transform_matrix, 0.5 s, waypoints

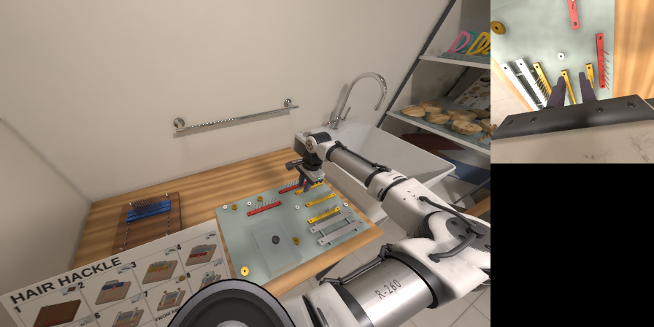R 655 -341 887, 1 -2 -100, 98 20 1, 26. Base. Camera 252 -15 1418, 74 -14 -66, -18 -98 0
matrix: -0.201 0.980 0.011 0.655 0.979 0.201 -0.023 -0.341 -0.025 0.006 -1.000 0.887; gripper: 0.026
base: 0.000 0.000 0.000

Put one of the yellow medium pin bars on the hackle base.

matrix: -0.206 0.978 0.006 0.648 0.978 0.206 -0.004 -0.451 -0.005 0.005 -1.000 0.868
